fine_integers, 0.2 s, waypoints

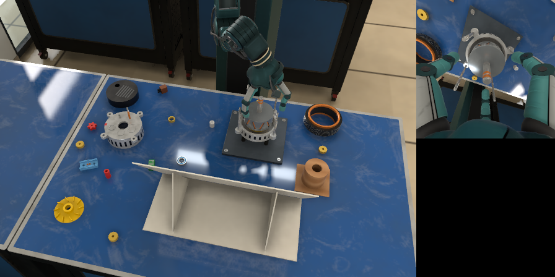R 334 295 162, 0 0 -100, 27 -96 0, 107, tips 0 -62 152, 53 31 153, -54 31 153. Base. Camera 1080 605 981, -52 -35 -78, -55 84 -1
33390,29483,16224,-31108,-4295,-39,10734,0,-6223,15246,5346,3087,15307,-5364,3097,15270,0,0,0

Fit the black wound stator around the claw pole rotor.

31631,31103,19278,-30995,-5231,-15,13418,0,-7575,15241,6557,3778,15300,-6572,3786,15264,14,0,1
